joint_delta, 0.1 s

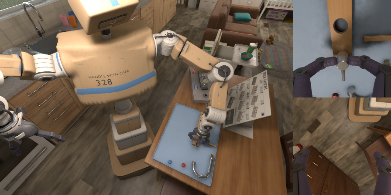R joints 150 49 -128 127 -77 35 69, 296 -337 1163, 0 0 -100, 0 100 0, 126, tips 0 -74 146, 0 74 147. L joints 70 46 -110 80 -53 -8 -12, 361 381 790, 0 0 -100, 72 70 0, 17, tips 0 18 129, 0 -16 130. Torso joints 593. Base. Camera 618 -26 1663, -62 20 -76, 33 94 -2

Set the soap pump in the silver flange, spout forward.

Rt500500500i500500500 L501498501499499500501485t500492496i500513493
